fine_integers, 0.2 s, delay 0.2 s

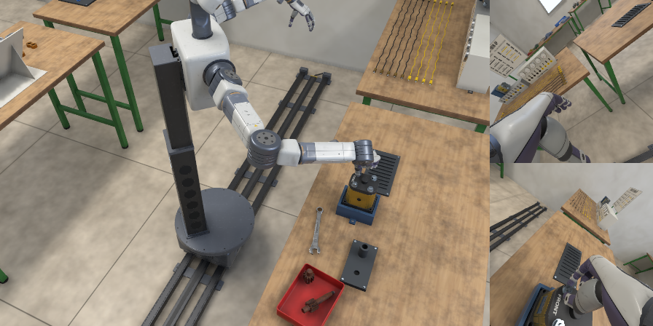R 473 -553 181, -1 0 -100, 76 66 -1, 4, tips 14 33 124, 16 59 125, 7 44 69, -10 40 61, -21 40 55. L 645 425 217, 0 0 -100, -76 65 0, 96, tips 15 10 123, 21 -103 125, 4 -104 126, -13 -104 122, -29 -103 103. Base. Camera -217 -1457 1372, 19 66 -73, 95 -30 -3
47329,-55309,18128,-13006,-28521,119,394,1369,3282,12404,1573,5930,12523,671,4422,6853,-964,4003,6071,-2079,4023,5478,64520,42496,21714,-13081,28515,-31,9600,1488,983,12343,2076,-10332,12490,385,-10440,12574,-1257,-10371,12209,-2853,-10261,10330,0,0,0

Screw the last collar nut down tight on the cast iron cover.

47222,-55328,18113,-21556,-22838,60,0,1647,4652,11964,1852,4520,12042,672,4424,6508,-967,4051,5804,-2116,4095,5199,64547,42479,21705,-13080,28515,-14,9600,1495,986,12341,2070,-10327,12492,390,-10451,12560,-1252,-10381,12205,-2843,-10274,10330,2,2,1
